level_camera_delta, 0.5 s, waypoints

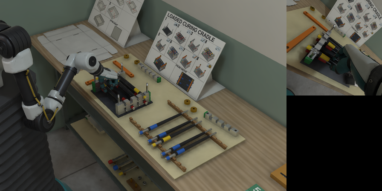R -166 1073 1517, 0 100 0, 81 0 59, 7, tips 15 31 125, 16 63 126, 7 43 71, -10 41 63, -22 39 57. Base. Camera 1138, 0 59 81, 100 0 0

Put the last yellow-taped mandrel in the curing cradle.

R548465471500521500499t499500500i500500500m499500503r500499503l501500502 B500500500
